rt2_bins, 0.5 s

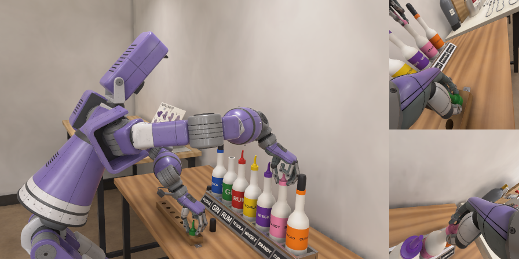R 584 -385 268, 1 0 -100, 68 -73 1, 21, tips 15 26 124, 24 62 126, 5 62 124, -10 43 56. L 332 -196 43, 0 -1 -100, -72 69 -1, 21, tips 15 -27 124, 24 -64 125, 5 -63 125, -10 -41 58. Base. Camera -205 -1298 703, 43 88 -22, 90 -43 2

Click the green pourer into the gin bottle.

0 129 127 136 128 128 128 239 128 128 128 128 128 128 128 128 128 128 128 128 128 128 128 128 128 128 238 128 128 128 128 128 128 128 128 128 128 127 128 128 128 128
